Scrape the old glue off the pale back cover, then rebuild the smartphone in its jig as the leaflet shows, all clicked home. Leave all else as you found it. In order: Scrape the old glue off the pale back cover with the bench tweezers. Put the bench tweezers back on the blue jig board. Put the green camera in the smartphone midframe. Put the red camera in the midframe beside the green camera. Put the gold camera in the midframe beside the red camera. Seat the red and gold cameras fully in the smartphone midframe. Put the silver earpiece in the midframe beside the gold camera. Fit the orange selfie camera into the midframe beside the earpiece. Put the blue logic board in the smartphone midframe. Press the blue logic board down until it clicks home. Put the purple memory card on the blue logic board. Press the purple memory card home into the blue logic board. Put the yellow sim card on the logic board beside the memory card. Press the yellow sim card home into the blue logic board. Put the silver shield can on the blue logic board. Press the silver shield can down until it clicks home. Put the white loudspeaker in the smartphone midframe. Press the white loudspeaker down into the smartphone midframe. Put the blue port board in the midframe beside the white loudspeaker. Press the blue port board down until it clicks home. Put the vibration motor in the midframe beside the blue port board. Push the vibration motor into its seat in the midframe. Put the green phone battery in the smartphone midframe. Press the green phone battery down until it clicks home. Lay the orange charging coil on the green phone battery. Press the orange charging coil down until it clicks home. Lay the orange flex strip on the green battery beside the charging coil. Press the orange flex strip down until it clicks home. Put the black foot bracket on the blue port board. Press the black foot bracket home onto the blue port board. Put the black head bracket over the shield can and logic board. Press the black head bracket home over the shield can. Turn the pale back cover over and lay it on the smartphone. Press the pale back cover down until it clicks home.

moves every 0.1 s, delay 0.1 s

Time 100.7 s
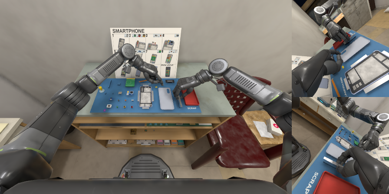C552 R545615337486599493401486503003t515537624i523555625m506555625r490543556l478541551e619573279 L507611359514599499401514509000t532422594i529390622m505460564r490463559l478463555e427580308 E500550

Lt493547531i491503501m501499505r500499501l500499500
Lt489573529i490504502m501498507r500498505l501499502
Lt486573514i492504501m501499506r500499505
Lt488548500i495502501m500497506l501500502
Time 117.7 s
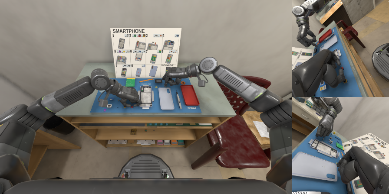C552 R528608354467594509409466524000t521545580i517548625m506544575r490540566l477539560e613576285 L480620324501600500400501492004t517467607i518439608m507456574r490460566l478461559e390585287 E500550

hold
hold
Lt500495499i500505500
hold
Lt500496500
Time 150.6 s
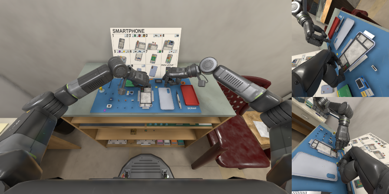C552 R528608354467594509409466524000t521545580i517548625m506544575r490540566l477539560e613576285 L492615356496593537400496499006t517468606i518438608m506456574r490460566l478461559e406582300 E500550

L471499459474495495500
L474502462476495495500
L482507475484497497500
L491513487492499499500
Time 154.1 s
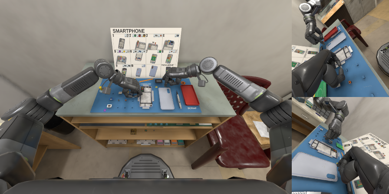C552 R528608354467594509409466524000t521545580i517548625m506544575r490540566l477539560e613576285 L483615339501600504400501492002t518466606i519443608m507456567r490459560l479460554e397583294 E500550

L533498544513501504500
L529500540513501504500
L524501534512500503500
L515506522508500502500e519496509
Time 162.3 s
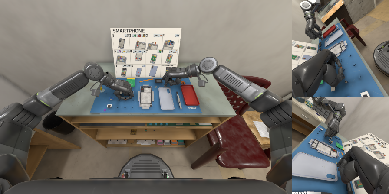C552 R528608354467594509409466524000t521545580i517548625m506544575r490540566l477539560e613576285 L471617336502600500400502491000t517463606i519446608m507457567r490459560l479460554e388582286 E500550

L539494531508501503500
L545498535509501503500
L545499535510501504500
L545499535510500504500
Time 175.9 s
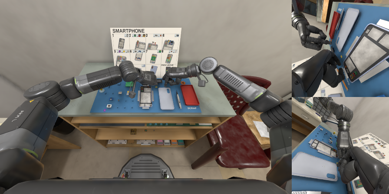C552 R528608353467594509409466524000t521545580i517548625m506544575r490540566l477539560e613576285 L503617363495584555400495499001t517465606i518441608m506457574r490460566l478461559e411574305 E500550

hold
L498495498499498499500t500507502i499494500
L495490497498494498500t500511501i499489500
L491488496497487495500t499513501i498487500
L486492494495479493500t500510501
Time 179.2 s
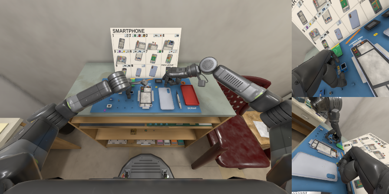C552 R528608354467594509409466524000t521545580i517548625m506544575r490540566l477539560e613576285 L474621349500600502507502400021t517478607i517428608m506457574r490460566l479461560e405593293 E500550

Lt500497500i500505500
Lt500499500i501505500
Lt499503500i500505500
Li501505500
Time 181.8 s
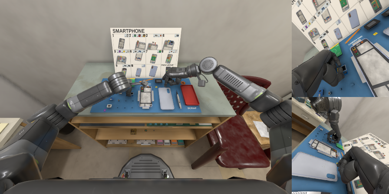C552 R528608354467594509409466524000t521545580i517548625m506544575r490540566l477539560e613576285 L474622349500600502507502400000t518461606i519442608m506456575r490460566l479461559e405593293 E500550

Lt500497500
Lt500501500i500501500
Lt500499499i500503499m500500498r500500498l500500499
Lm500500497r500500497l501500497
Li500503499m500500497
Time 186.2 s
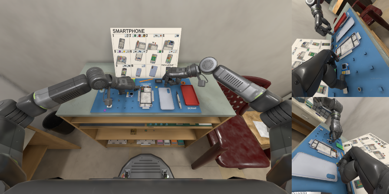C552 R528608354467594509409466524000t521545580i517548625m506544575r490540566l477539560e613576285 L475617347500594534403508479029t516484607i516422607m506456574r490460566l478461559e386577286 E500550

L500504498503516503500
L500504498
L500501498501503501500
hold
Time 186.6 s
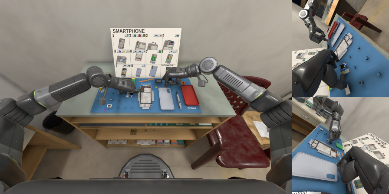C552 R528608354467594509409466524000t521545580i517548625m506544575r490540566l477539560e613576285 L476618347504593537400505497029t516484607i516422607m506456574r490460566l478461559e386576287 E500550

hold
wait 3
L500503499
L500507499500500501500
L500509499
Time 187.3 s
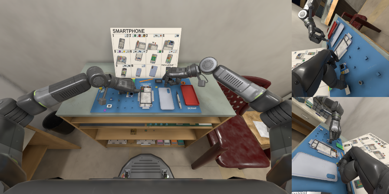C552 R528608354467594509409466524000t521545580i517548625m506544575r490540566l477539560e613576285 L476619347504593538400505498029t516484607i516422607m506456574r490460566l478461559e386576287 E500550

L500506500
L500503499
L500500499501499500500
hold
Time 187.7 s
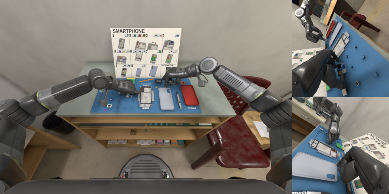C552 R528608354467594509409466524000t521545580i517548625m506544575r490540566l477539560e613576285 L476622347503593538400504498029t516484607i516422607m506456574r490460566l478461559e386577287 E500550

Lt500498499i500503500
Lt501495499i501505500
hold
Lt501496500i501505500
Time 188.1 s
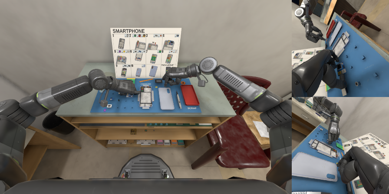C552 R528608354467594509409466524000t521545580i517548625m506544575r490540566l477539560e613576285 L476622347502592538400504497026t516482606i516425607m506456574r490460566l478461559e386578287 E500550

Lt500497500i500505500
Lt500501500i499500500
Lt500499500i500502499m500500498r500499499l501499499
Li501503499m500500497r500500497l501499498
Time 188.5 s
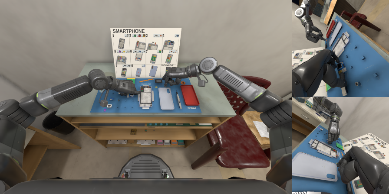C552 R528608354467594509409466524000t521545580i517548625m506544575r490540566l477539560e613576285 L476622347502592538400504497023t516480606i517428608m506456574r490460566l478461559e386578287 E500550

Lt500498500l501500497
Lt500497499i501504499m500500497r500500497l500500497
Lm500500497r500500497
Lm500500497r500500497l500499498
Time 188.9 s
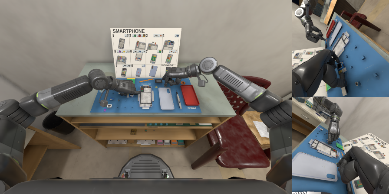C552 R528608354467594509409466524000t521545580i517548625m506544575r490540566l477539560e613577285 L476622347502592538400504497022t517480607i517428608m506456571r490460563l479461556e386578287 E500550

Lm500500497r500499498l500499498
hold
hold
L500500499m500500499r499499499
hold
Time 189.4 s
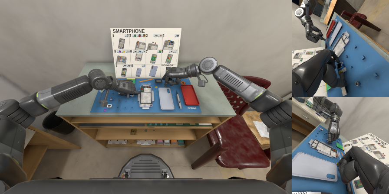C552 R528608354467594509409466524000t521545580i517548625m506544575r490540566l477539560e613577285 L476622347502592538400504497022t517479606i517428608m506456567r490459560l479460554e386578287 E500550

L501500499
hold
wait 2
L500498500498500500500
L500495501496500500500
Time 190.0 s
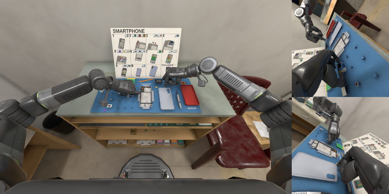C552 R528608354467594509409466524000t521545580i517548625m506544575r490540566l477539560e613577285 L476622347502592538400504497022t517479606i517428608m506456567r490458560l478460554e386578287 E500550

L500495504491499500500
L500496505486499500500
L500498506481498500500
L500498506480498500500
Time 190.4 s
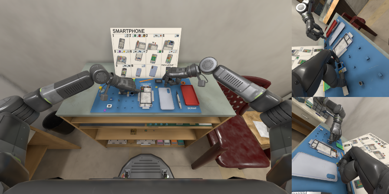C552 R528608354467594509409466524000t521545580i517548625m506544575r490540566l477539560e613577285 L476621348502597524400503496022t517479606i517428608m506456567r490458560l478460554e389577290 E500550

L500498506482498500500
L500499504486499500500
L500501502492499500500
L500503501e504497504
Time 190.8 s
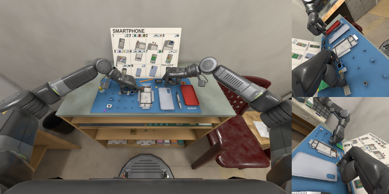C552 R528608354467594509409466524000t521545580i517548625m506544575r490540566l477539560e613576285 L476621349502600502400502493022t517479606i517428608m506456567r490458560l478460554e395576295 E500550

L500503500499500500500e501498501
Lt500498500i500503499
Lt500499500i500501500
L499500499t500501500i500499500
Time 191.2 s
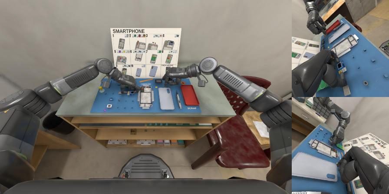C552 R528608354467594509409466524000t521545580i517548625m506544575r490540566l477539560e613577285 L476622350502600500400502493022t517479606i517428608m506456567r490458560l478460554e396576296 E500550

Lt500502500i500498500
Lt499503500i500497500
Lt499504501i499495500m500500502r500500501l500500501
Lm500500504r500501503l500501502
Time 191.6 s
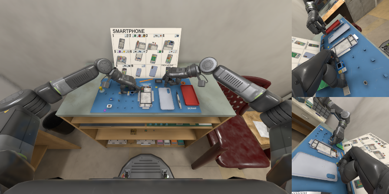C552 R528608354467594509409466524000t521545580i517548625m506544575r490540566l477539560e613577285 L476622349502600500400502493025t517481606i517425608m506456567r490458560l478460554e396576296 E500550

Lm500500505r501502503l501502503
Lt500501500m500500505r500502503l501501503
Lr500500502l501501502
Lt500501500i500499500m500500502r500500502l500500502
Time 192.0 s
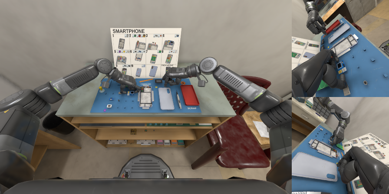C552 R528608354467594509409466524000t521545580i517548625m506544575r490540566l477539560e613577285 L476622349502600500400502493030t516484607i516422608m506456572r490461563l479461557e396576296 E500550

L500496499m500500501r500500502
L500494499r500500502
L500492499l500500501
L500492499500498500500
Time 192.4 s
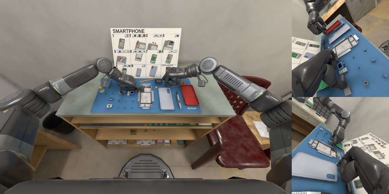C552 R528608354467594509409466524000t521545580i517548625m506544575r490540566l477539560e613577285 L476621349502600500400502493031t516485607i516421608m506456574r490460565l478461559e396575296 E500550

L499494499500492500500
L499496499500484500500
L498498499500475500500
L499498499500470500500t500497499i500503500
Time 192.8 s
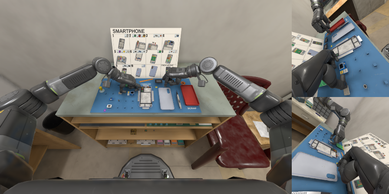C552 R528608354467594509409466524000t521545580i517548625m506544575r490540566l477539560e613577285 L476619349501600500402501478031t516485607i516421608m506456574r490460566l478461559e394574295 E500550

L499498499500468499500t500499500i500502500
L499498499501467499500t500497500i500504499m500500498r500499498l501499499
L499499499500467500500t500497500i500503500m500500501r500499500l501500500
L500499498500467500500t500497499i500502499m499500500
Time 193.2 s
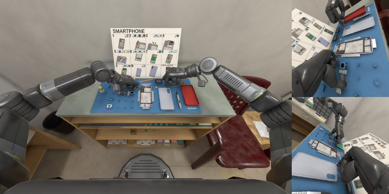C552 R528608354467594509409466524000t521545580i517548625m506544575r490540566l477539560e613577285 L475619350502600501421502439027t516483607i516424607m506456573r490460565l479461559e390573292 E500550

L500498499500467500500i500502500m500500501r500500501l500500501
L499498499500467500500
L499498499500467500500t500498500i500503500m500500497r500500497l500499498
L499498499500467500500t500501500i500501500m500500501r500501500l501500500e515505510
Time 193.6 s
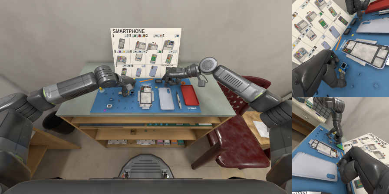C552 R528608354467594509409466524000t521545580i517548625m506544575r490540566l477539560e613577285 L475619349501600501455501411023t516480606i516427607m506456574r490459566l479461560e391576292 E500550

L500498499500468500500t500498500i500503500m500500499r500500499l500500499
L499499499500470500500t501500500i500499500m500500502r500500502l500500501
L499501499500476500500l500500501
L499501499500483501500
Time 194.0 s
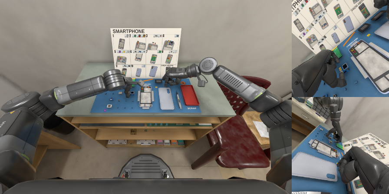C552 R528608354467594509409466524000t521545580i517548625m506544575r490540566l477539560e613577285 L475619349501600502496502400021t516479606i517428607m506456573r490460565l479461559e397578296 E500550

L499501499500490501500t500501500
hold
hold
hold
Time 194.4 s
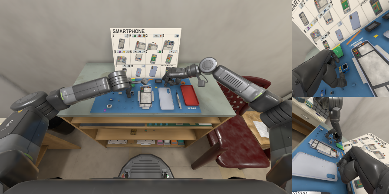C552 R528608354467594509409466524000t521545580i517548625m506544575r490540566l477539560e613577285 L474619349500600502508502400023t517480606i517427607m506456574r490460566l479461560e401580298 E500550

hold
L501501498500498500500
L502504497500496500500
L502506497
L501506498500498500500
L500504498
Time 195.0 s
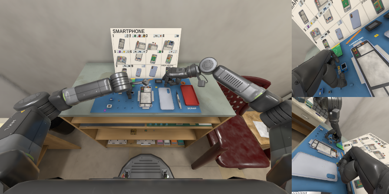C552 R528608354467594509409466524000t521545580i517548625m506544575r490540566l477539560e613577285 L475621349500600502512502401023t517480606i517427607m506456574r490460566l479461560e403581298 E500550

hold
hold
L500499499t500497500i500502500
Lt500495500i500505500
hold
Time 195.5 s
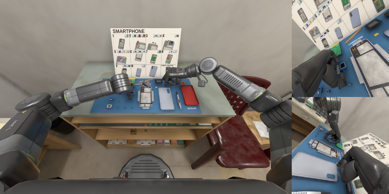C552 R528608354467594509409466524000t521545580i517548625m506544575r490540566l477539560e613577285 L475622349500600502512502401022t517479606i517427607m506456574r490460566l479461560e403582298 E500550

Li500505500
Lt500501500i500500501
Lt500500499i500502499m500500499r500500499l500500499
Lt500499499m500500497r500500497l500500497
Lt500498500i501504499
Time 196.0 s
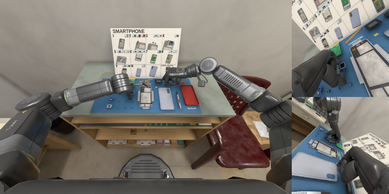C552 R528608354467594509409466524000t521545580i517548625m506544575r490540566l477539560e613577285 L475622349500600502512502401017t517476606i517431608m506456574r490460566l479461560e403582298 E500550

Lm500500497r500500497
Lm500500497r500500497l501499498
Lt500497499m500500497l501499498
Lm500500497r500500497l500499498
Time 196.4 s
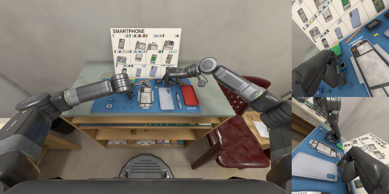C552 R528608354467594509409466524000t521545580i517548625m506544575r490540566l477539560e613577285 L475622349500600502512502401017t517476607i517432608m506456570r490460562l479461556e403582298 E500550

L501493500m500500497r500499498l500499498
L504482501
L516478504502501502500e516488514
L535485509504502504500e535491522
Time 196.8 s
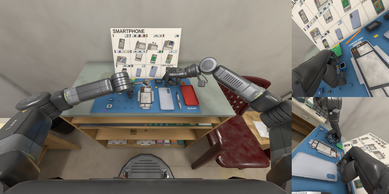C552 R528608354467594509409466524000t521545580i517548625m506544575r490540566l477539560e613577285 L476619349500600502512502401017t517476607i517431608m506456567r490459560l479459554e404581299 E500550

L550494513505503506500e551495525
L555498515505503507500e557497522
L546500512504503506500e548497515
L530505507503502503500e532500507
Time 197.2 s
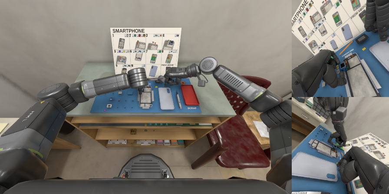C552 R528608354467594509409466524000t521545580i517548625m506544575r490540566l477539560e613576285 L492616354493599507508508401017t517476607i517431608m506456566r490459559l479459554e421578307 E500550

L513509503502501501500
L503512501
L500511499
hold
